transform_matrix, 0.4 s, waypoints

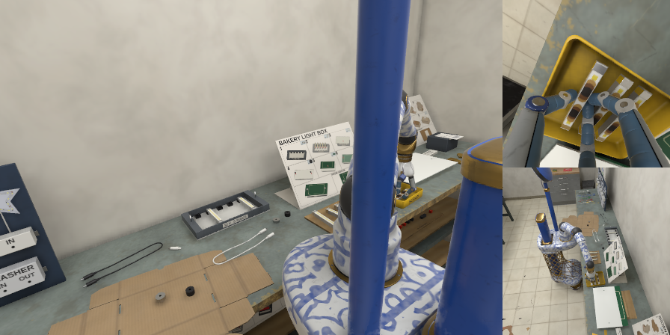R 318 -537 22, 3 -2 -100, 100 8 3, 14, tips 0 -24 147, 10 6 145, -5 6 147. Base. Camera -280 452 594, 82 -44 -36, -51 -86 -10
matrix: -0.078 0.996 0.034 0.318 0.997 0.079 -0.019 -0.537 -0.022 0.032 -0.999 0.022; gripper: 0.014; thumb: 0.000 -0.024 0.147; index: 0.010 0.006 0.145; middle: -0.005 0.006 0.147
base: 0.000 0.000 0.000

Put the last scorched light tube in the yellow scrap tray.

matrix: -0.151 0.988 0.035 0.319 0.988 0.151 -0.018 -0.529 -0.023 0.032 -0.999 0.049; gripper: 0.037; thumb: 0.000 -0.031 0.146; index: 0.021 0.012 0.146; middle: -0.022 0.013 0.146
